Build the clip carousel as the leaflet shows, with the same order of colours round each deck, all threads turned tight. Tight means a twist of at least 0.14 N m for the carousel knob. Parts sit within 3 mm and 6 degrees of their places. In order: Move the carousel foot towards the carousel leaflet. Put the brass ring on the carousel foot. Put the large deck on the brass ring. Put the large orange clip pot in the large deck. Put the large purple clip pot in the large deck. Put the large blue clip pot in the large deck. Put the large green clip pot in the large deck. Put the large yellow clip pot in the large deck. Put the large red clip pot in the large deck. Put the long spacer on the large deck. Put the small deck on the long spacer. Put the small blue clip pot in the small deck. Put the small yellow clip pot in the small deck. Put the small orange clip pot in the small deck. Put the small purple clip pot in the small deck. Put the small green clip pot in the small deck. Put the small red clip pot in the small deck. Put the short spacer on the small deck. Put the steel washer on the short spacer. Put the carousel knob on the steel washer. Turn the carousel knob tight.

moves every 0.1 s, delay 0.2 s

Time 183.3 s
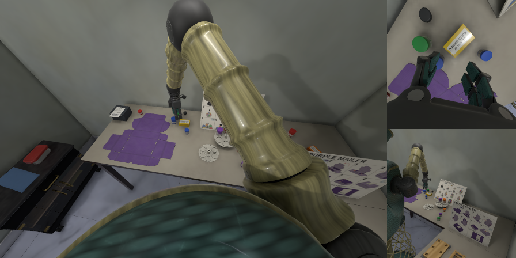C550 R466670425500600500534500406062e497525347

R481513508e500521509
R494514503e500514506
R499509500501500501500
R500503499
hold
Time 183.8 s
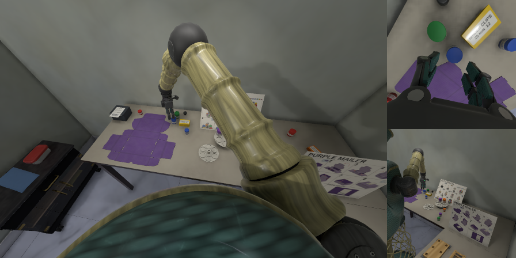C550 R454676430500600500532500405062e495538351

hold
hold
R501507500
R502514499
R502519498
R501518499
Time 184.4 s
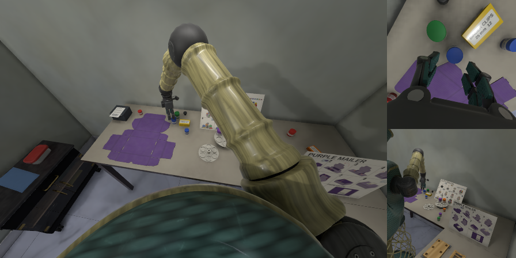C550 R454679430500600500532500405062e495540352

R500514499
R500509500
R500504500
hold
R500500500500500500475
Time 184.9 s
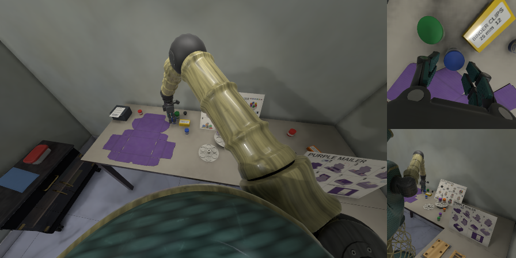C550 R455686430500600500532500405062e494545353

hold
hold
hold
hold
hold
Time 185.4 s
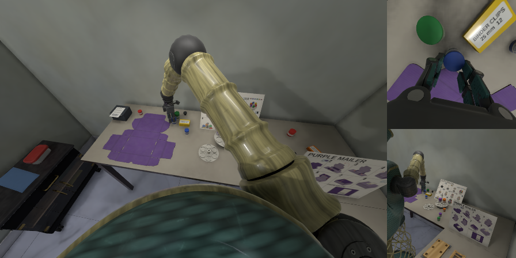C550 R455686430500600500532500405041e494545353

R500490499
R500479499
R504466498500498500500
R510459496500495500500
R520456493500490500500
R529458490499487500500e529457493
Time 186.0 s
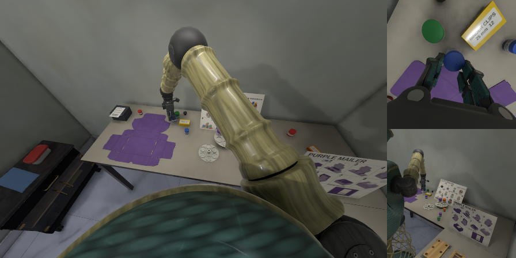C550 R456676429500600501534501406041e497533350

R535462487499484500500e536459495
R538466486499482500500
R539470486499481499500
R540473486500481499500
R540476485500482500500
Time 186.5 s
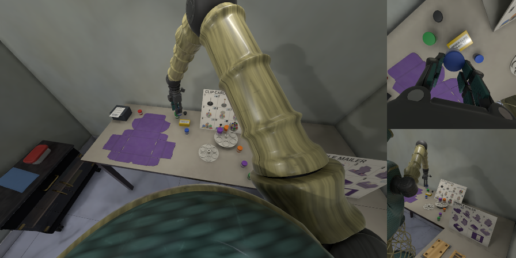C550 R471657424499600501556501417041e511515347

R540477485499482500500
R540479486499481499500
R539481486499481499500e543480492
R539481486499481500500
R540482486500482500500
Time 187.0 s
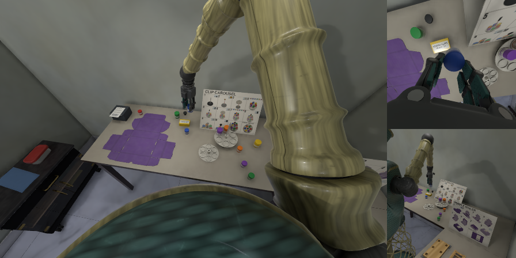C550 R495643415500600501584501445041e537497341

R540483485500482499500
R539483485500482499500
R538484486499481500500
R539485486499481500500e547491486
R540486486500482499500e545492485
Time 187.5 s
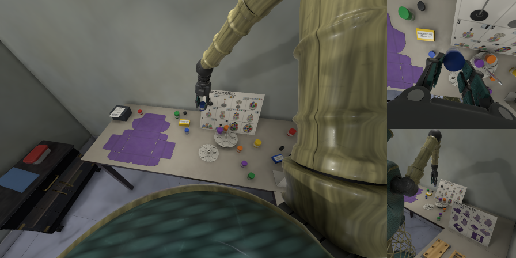C550 R517633408500600501597501477041e561488334

R539487486500482499500e544493483
R538488486500482500500e543495483
R539491486500482500500e543498483
R539496486500482500500e541501484
R538502486499482499500e540505486
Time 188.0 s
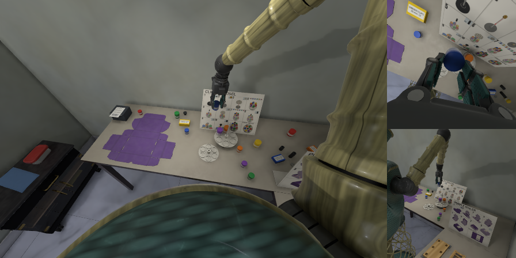C550 R537627401500600501600500509041e581485327

R537511487500482499500
R537520487500482499500
R535528487500483500500
R531532488500484500500
R526536491500487499500e519520508
